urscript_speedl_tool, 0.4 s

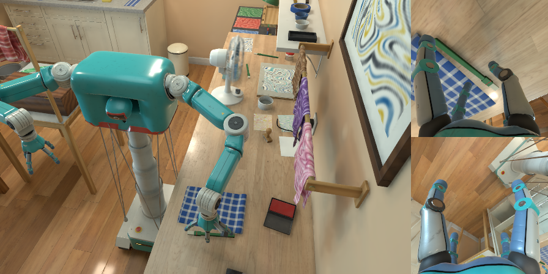R -694 911 832, 0 100 0, 98 0 -22, 126, tips 0 -73 123, 72 0 123, 0 72 123, -72 0 123. L 7 1043 569, 0 100 0, -11 0 -99, 47, tips 0 30 130, 87 0 116, 0 -30 130, -87 0 116. Base. Camera 2011, 0 69 73, 100 1 0

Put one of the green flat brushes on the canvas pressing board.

speedl(in_tool([0.000, 0.000, 0.000, 0.00, 0.00, 0.00]), a=5) # right
rq_move(0) # right
set_thumb([0.000, 0.000, 0.000]) # right
set_index([0.000, 0.000, 0.000]) # right
set_middle([0.000, 0.000, 0.000]) # right
set_ring([0.000, 0.000, 0.000]) # right
speedl(in_tool([0.000, 0.000, 0.000, 0.00, 0.00, 0.00]), a=5) # left
rq_move(0) # left
set_thumb([0.000, 0.050, -0.015]) # left
set_index([-0.012, 0.000, 0.003]) # left
set_middle([0.000, -0.049, -0.015]) # left
set_ring([0.010, 0.000, 0.003]) # left
set_base([0.000, 0.000, 0.000])
